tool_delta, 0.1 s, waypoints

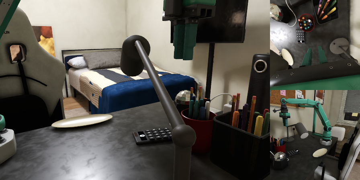R 107 29 419, -3 100 0, 44 1 -90, 21. Camera 300, 0 25 97, 100 2 0

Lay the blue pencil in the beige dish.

R553470530500500499500
